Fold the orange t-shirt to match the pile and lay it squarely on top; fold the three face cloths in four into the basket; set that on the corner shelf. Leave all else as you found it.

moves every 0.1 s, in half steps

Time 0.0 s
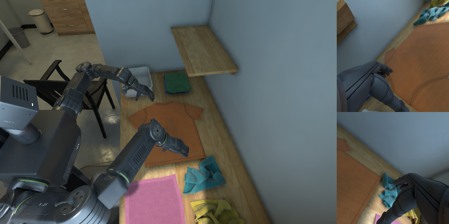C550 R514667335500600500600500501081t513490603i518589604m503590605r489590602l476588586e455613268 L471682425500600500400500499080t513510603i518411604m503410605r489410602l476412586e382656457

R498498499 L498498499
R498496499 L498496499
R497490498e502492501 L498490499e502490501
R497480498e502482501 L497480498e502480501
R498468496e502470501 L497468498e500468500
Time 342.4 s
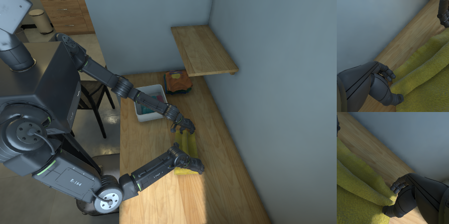C550 R540705329500600500600500505041t513513605i518566605m504566605r489566602l477568592e454650287 L535706382500600500400500494040t513488605i518434605m503434605r489434602l477433592e445648415

R535496503 L535494506
R532494503 L533494506500498500500
R528490503 L528492505
R520484502 L524484505
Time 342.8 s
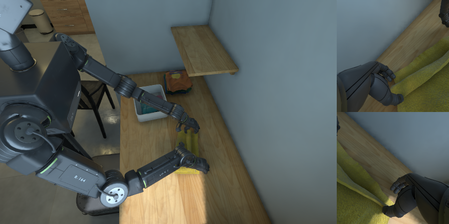C550 R546705330500600500600500505041t513513605i518566605m504566605r489566602l477568592e458648291 L541705383500600500400500493040t513488605i518434605m503434605r489434602l477433592e450644411

R518474503 L519474504
R513466502 L513464502
R512458501 L510458503
R507456500 L507456500
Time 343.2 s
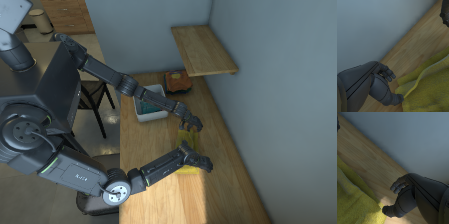C550 R549700330500600500600500505040t513513605i518566605m504566605r489566602l477568592e461646291 L545700383500600500400500493040t513487605i518434605m503434605r489434602l477433592e453641411

R504460501 L504460501
R502466501e511488491 L502466501
R502474501 L500474503
R500484500 L499484502
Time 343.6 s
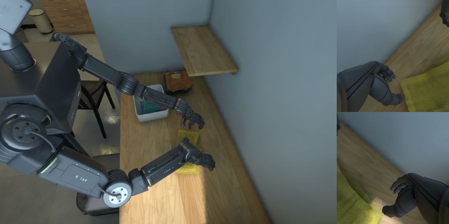C550 R550694330500600500600500505040t513513605i518566605m504566605r489566602l477568592e462644290 L546694383500600500400500493040t513487605i518434605m503434605r489434602l477433592e453641412

hold
R497496500
hold
hold
B500501501
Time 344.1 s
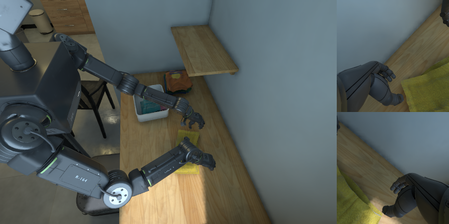C550 R550693330500600500600500505040t513513605i518566605m504566605r489566602l477568592e462644289 L546693383500600500400500493040t513487605i518434605m503434605r489434602l477433592e454640412

B501509511
B502523528
B503537544
B504544553
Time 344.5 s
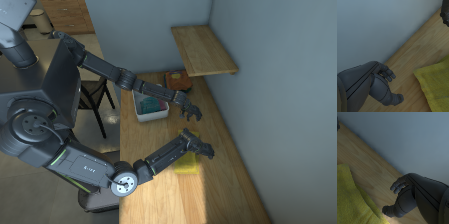C550 R551693350500600501599500512040t513513605i518566605m504566605r489566602l477568592e466644304 L543693402500600501401500486040t513487605i518434605m503434605r489434602l477433592e448640426

B504544553
B503535543
B502520524
hold
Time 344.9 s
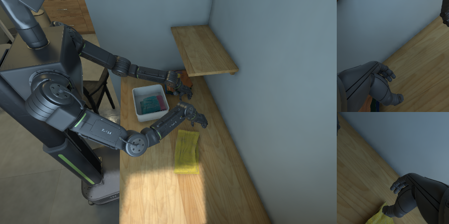C550 R549693389500600499597500524040t513513605i518566605m504566605r489566602l477568592e471644329 L534694440500600499404500473040t513487605i518434605m503434605r489434602l477433592e438641448

hold
hold
hold
hold
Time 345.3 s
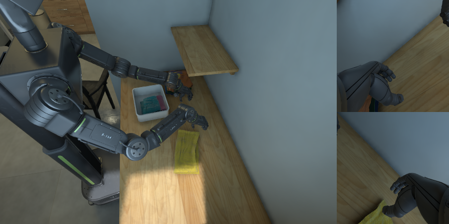C550 R550693385500600500597500524040t513513605i518566605m504566605r489566602l477568592e471644329 L535693436500600500404500474040t513487605i518434605m503434605r489434602l477433592e438640448

hold
hold
hold
hold
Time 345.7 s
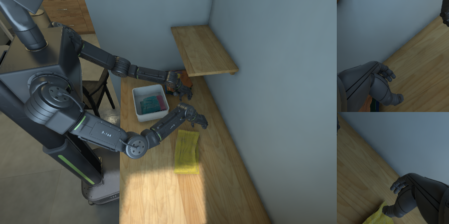C550 R549693386500600500597500524040t513513605i518566605m504566605r489566602l477568592e471644329 L535693437500600500404500474040t513487605i518434605m503434605r489434602l477433592e438640448

hold
hold
R496498499500496500500 L493494503
R494498498500492500500 L489492502
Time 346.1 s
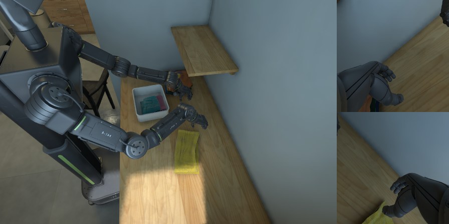C550 R549693386500600500597500525040t513513605i518566605m504566605r489566602l477568592e471644329 L535693437500600500404500474040t513487605i518434605m503434605r489434602l477433592e438641448

R491498496500488500500 L486488502501502498500
R487498493500482500500 L480484503501504498500
R487498491500478500500 L477480505501506498500
R484498491500472500500 L473476507
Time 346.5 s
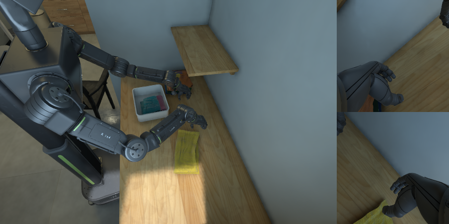C550 R548693385500600500594500534040t513513605i518566605m504566605r489566602l477568592e471644326 L532691438501600500403501475040t513487605i518434605m503434605r489434602l477433592e435643451

R484498491500468500500 L468472507500506497500
R483500490500466500500 L464470509500506497500
R481500489501464498500 L463468510500508497500
R481500489500462500500 L463470510e474504540
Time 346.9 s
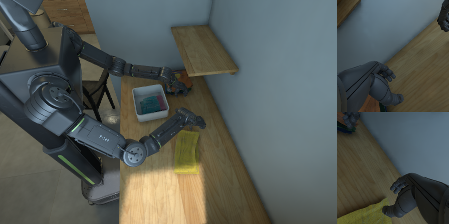C550 R545693384500600500585500552040t513513605i518566605m504566605r489566602l477568592e470643320 L526686440502600500402502479040t513487605i518434605m503434605r489434602l477433592e430646456

R482500487500462500500 L462470512501506498500e478496548
R484500488500462500500 L462472512501506498500e476494547
R485500490502462501500 L462472512501510498500
R485502490502462501500 L462472512501510498500
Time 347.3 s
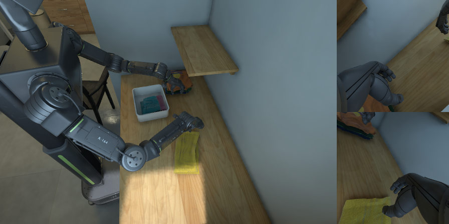C550 R543694382500600500571500571040t513513605i518566605m504566605r489566602l477568592e471641316 L520681442504600501402504483040t513487605i518434605m503434605r489434602l477433592e425645464

R485504490500462500500 L462472512503512500500
R484506491500462500500 L461472514504512498500
R484508491500462500500 L461474514506512499500
R487512491500464500500 L461474514506512499500
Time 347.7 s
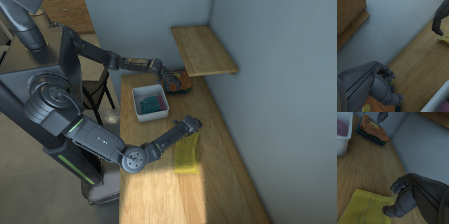C550 R540695380500600500553500585040t513513605i518566605m504566605r489566602l477568592e472640314 L514676444505600503401505490040t513487605i518434605m503434605r489434602l477433592e419646470

R487514491500464500500 L462474515503512500500
R487516491500464500500 L462474515503512500500
R487516493500464500500 L463476513503512500500
R487516493500466500500 L466480513504510498500
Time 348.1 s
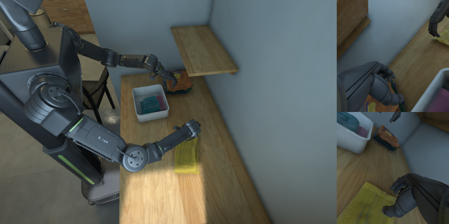C550 R538698379500600500533500595040t513513605i518566605m504566605r489566602l477568592e473639315 L508672447506600505400506497040t513487605i518434605m503434605r489434602l477433592e414645476

R492514494500472500500 L470482511503510500500
R492512494500476500500 L474484509503508500500
R492510497500482500500 L480488508503506500500
R493508495500488500500 L485492507
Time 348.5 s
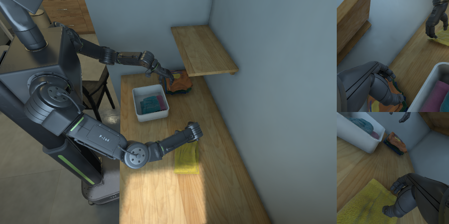C550 R537701378500600500517500598040t513513605i518566605m504566605r489566602l477568592e474639317 L503669448507600506400507503040t513487605i518434605m503434605r489434602l477433592e411643479

R497504498500492500500 L490494503500502500500
hold
hold
hold
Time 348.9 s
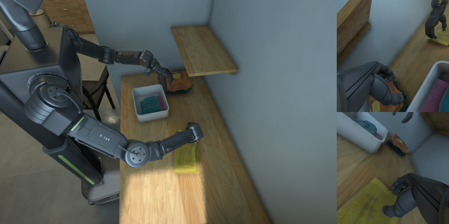C550 R537701377500600500514500599040t513513605i518566605m504566605r489566602l477568592e474639318 L502669449507600506400507504040t513487605i518434605m503434605r489434602l477433592e410643480

hold
L494502501500504500500
L485510504502510501500e486504502
L470520511504520501500e469512502
L454530519506532502500e449520503
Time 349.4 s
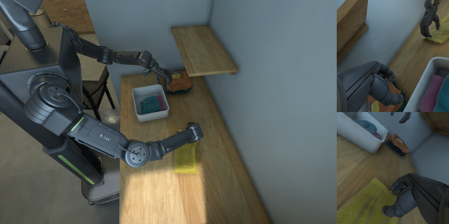C550 R537701377500600500514500599040t513513605i518566605m504566605r489566602l477568592e474639318 L499671450507599507401506511040t513487605i518434605m503434605r489434602l477433592e407644481

L440536526510542500500e429522503
L427540536513552495500e412522503
L417540544517558490500e396518504
L410536554523560485500e384512503
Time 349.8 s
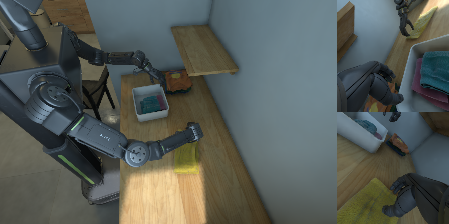C550 R537701377500600500514500599040t513513605i518566605m504566605r489566602l477568592e474639318 L487678457514598512410507542040t513487605i518434605m503434605r489434602l477433592e393648482

L405526560531562478500e379502504
L407516564538562471500e377490503
L409504565545560468500e382478504
L417492564549556466500e390468505
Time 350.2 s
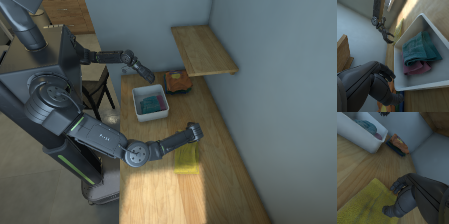C550 R537701378500600500514500599040t513513605i518566605m504566605r489566602l477568592e474639318 L472680468537590525432508573040t513487605i518434605m503434605r489434602l477433592e371647483

L425482560550550467500e402462506
L437476553549544469500e418458505
R498498499 L450472543547538472500e432460506
L461472534541532477500e449464506
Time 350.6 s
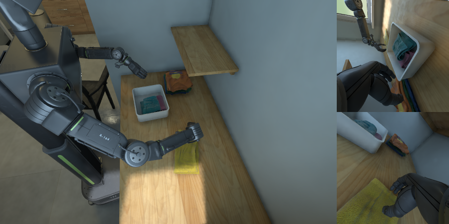C550 R537701378500600500514500599040t513513605i518566605m504566605r489566602l477568592e474639319 L462676478560572535455495589040t513487605i518434605m503434605r489434602l477433592e354639484

L474478523532524483500e465472504
L484484516521514488500e479482502
hold
L496496502504502498500
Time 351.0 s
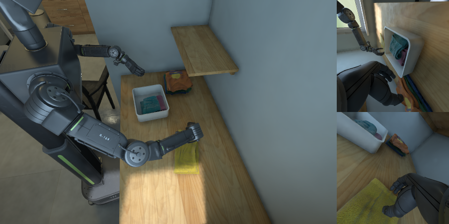C550 R537701378500600500514500599040t513513605i518566605m504566605r489566602l477568592e474639319 L460673481568563537462487591040t513487605i518434605m503434605r489434602l477433592e349635484

hold
L497498498
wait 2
R498504499
R498510499
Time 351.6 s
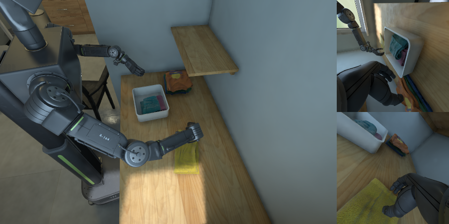C550 R537701378500600500514500599040t513513605i518566605m504566605r489566602l477568592e474639319 L460673481568563537462487592040t513487605i518434605m503434605r489434602l477433592e349635485

R498516499
R498520499
R498522499
R500524500
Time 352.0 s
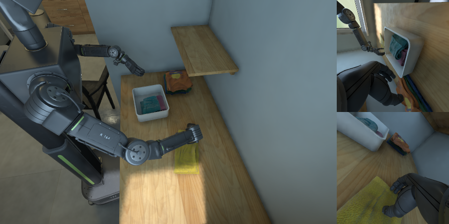C550 R537705378500600500514500599040t513513605i518566605m504566605r489566602l477568592e474639321 L460673481568563537462487592040t513487605i518434605m503434605r489434602l477433592e349635485

R500522500
R500518500
hold
hold
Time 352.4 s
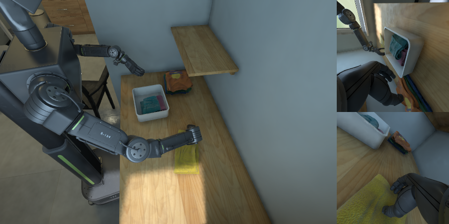C550 R537708378500600500514500599040t513513605i518566605m504565605r489566602l477568592e474640323 L460673481568563537462487592040t513487605i518434605m503434605r489434602l477433592e349635485

hold
R498506496t500503500i500498501m500498501r500497500l500499500
R497504493t500505500i500495500m500496500r500495500l500496500
R499504492m500495500r500495500
R497506490t500505500i500494500m500495500r500494500l500496500
